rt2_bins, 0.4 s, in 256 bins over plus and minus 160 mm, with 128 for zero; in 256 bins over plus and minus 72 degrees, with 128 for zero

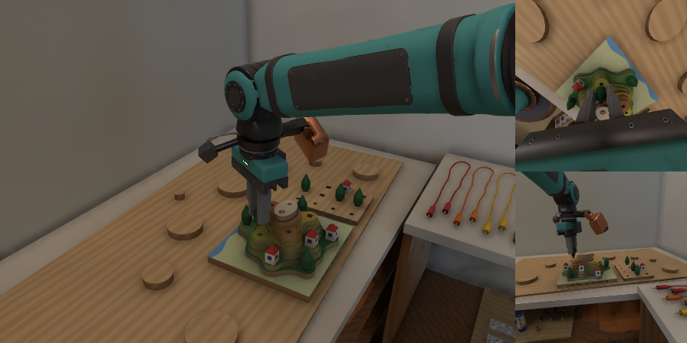R 699 59 74, 0 0 -100, 100 -7 0, 20. Camera 184 407 503, 73 -49 -49, -56 -83 -1

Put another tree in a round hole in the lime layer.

0 127 128 124 128 128 128 218
